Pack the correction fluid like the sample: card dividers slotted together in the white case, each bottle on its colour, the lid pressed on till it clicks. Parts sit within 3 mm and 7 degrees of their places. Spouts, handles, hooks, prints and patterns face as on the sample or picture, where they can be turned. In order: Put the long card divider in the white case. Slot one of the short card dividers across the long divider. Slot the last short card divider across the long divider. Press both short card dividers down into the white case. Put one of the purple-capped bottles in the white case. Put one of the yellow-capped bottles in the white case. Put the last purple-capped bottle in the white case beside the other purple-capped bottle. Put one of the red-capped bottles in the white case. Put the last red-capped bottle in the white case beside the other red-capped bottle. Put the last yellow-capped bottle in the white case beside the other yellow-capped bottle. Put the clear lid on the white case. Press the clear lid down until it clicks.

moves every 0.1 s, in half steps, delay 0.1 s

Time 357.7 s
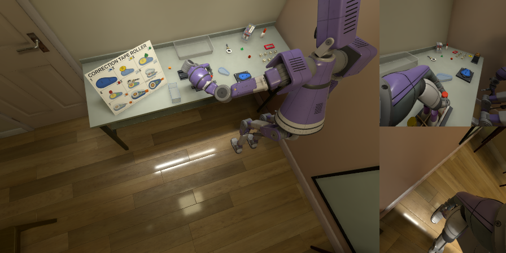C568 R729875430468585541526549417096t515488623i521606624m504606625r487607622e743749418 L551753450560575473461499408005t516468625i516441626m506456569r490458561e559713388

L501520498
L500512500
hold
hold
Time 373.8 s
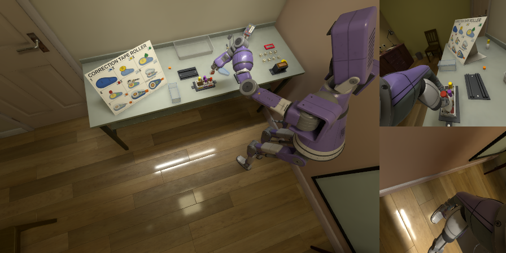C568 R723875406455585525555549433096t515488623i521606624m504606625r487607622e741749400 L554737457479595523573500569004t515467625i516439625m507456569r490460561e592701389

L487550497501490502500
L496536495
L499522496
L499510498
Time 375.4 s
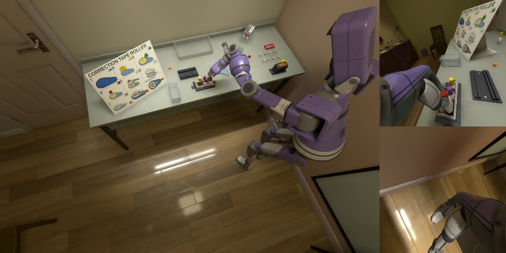C568 R723875406455585525555549433096t515488623i521606624m504606625r487607622e741749400 L550749454478595521568500573004t516466624i516439625m507456569r490460561e595705389

L500508500
L500510500
L500508500
hold
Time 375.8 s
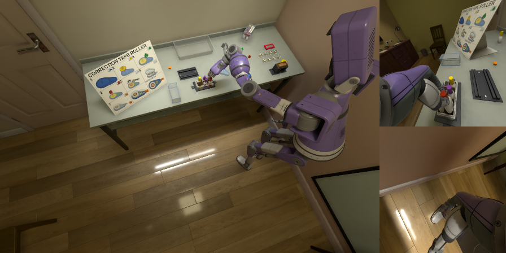C568 R723875406455585525555549433096t515488623i521606624m504606625r487607622e741749400 L550751454478595521568500573004t516466624i516439625m507456569r490460561e596705390

hold
hold
L500510500
L500522500
L501530502
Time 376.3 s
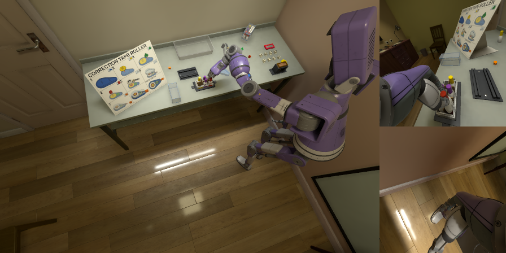C568 R723875406455585525555549433096t515488623i521606624m504606625r487607622e741749400 L550753454478595521568500573004t516466624i516439625m507456569r490460561e596706390

L501528504
L500520503
L500512500
hold
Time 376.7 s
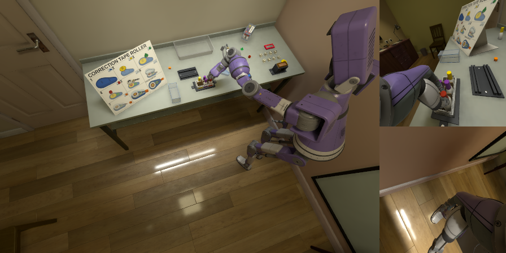C568 R723875406455585525555549433096t515488623i521606624m504606625r487607622e741749400 L550757454478595521568500573004t516466624i516439625m507456569r490460561e598707391

L500502500
hold
hold
L500500500t501496499i500503500m500500499
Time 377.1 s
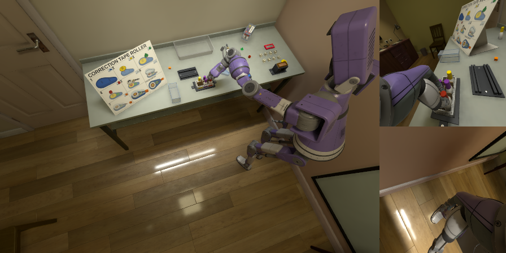C568 R723875406455585525555549433096t515488623i521606624m504606625r487607622e741749400 L550758454478595521568500573004t516466624i516439625m507456569r490460561e599707391

L500502500t500499500i500501500
Lt500501500i500500499m500500501
Lt500502500i500499499m500500501
Lt500502500i500498500
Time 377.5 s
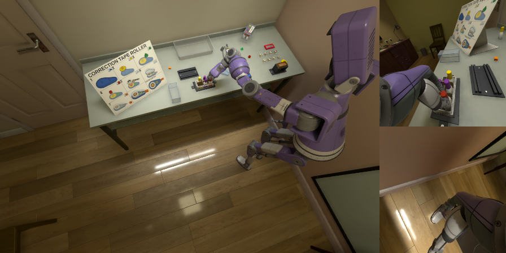C568 R723875406455585525555549433096t515488623i521606624m504606625r487607622e741749400 L550758454478595521568500573006t516468625i516438625m507456570r490460561e599707391

Lt500502500i500497500
L500498500t500503500i500498500
L500486500m500500502r500500502
L501472502r500500504
L501456502m499500502
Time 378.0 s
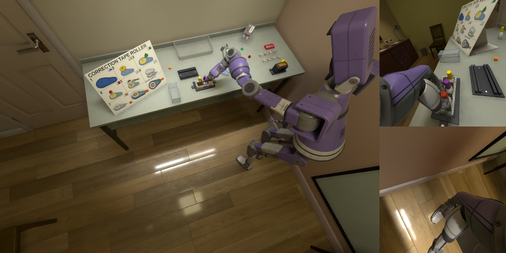C568 R723875406455585525555549433096t515488623i521606624m504606625r487607622e741749400 L550757454478595521568500573010t515471625i516435625m507456570r490460562e598707391

L500446500i499500500m499500502
L500452500r500500501
L500470500m500500502
L500486500r500500501
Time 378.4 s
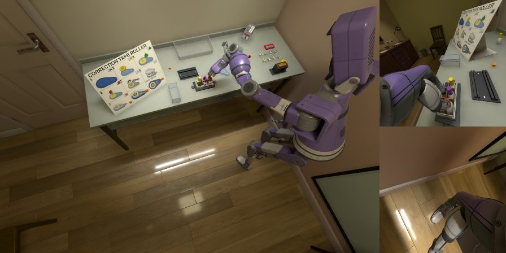C568 R723875406455585525555549433096t515488623i521606624m504606625r487607622e741749400 L550748454478595521568500573011t515471625i515435625m506456573r490460565e596704390

hold
hold
hold
hold
Le508508501
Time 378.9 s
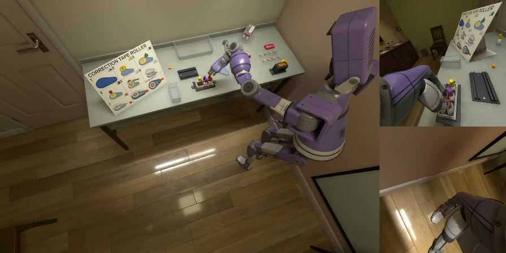C568 R723875406455585525555549433096t515488623i521606624m504606625r487607622e741749400 L551746454478595521568500573011t515471625i515435625m506456574r490460566e595704390

Le517516505
Le523522507
L500500500e525520508
Le525518508
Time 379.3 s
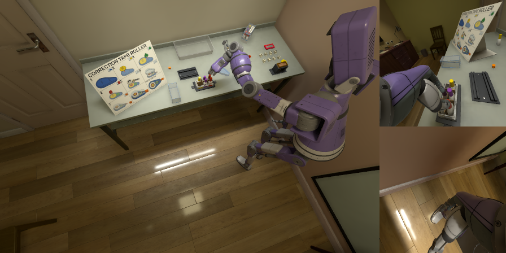C568 R723875406455585525555549433096t515488623i521606624m504606625r487607622e741749400 L550746454478595521568499573011t515471625i515435625m506456574r490460566e598706391

Le528516509
hold
hold
hold
